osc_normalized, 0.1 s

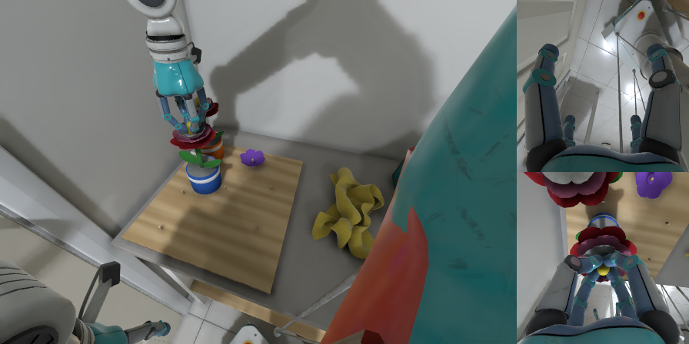R 475 -225 201, 1 1 -100, -97 22 0, 9, tips 0 -9 123, 10 0 122, 0 13 123, -12 0 123. L 247 83 73, -3 18 -98, 8 -98 -18, 126, tips 0 73 123, 73 0 123, 0 -73 123, -73 0 123. Base. Head -48 46. Camera 130 -59 427, 47 -51 -72, -74 -67 0

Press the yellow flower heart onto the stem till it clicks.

[-0.003, 0.001, -0.013, 0.000, 0.000, 0.000, 1.00, 0.000, 0.000, 0.000, 0.000, 0.000, 0.000, 0.000, 0.000, 0.000, 0.000, 0.000, 0.000, 0.000, 0.000, 0.000, 0.000, 0.000, 0.000, -1.00, 0.000, 0.000, 0.000, 0.000, 0.000, 0.000, 0.000, 0.000, 0.000, 0.000, 0.000, 0.000, 0.000, 0.000, 0.000, 0.000, 0.000]
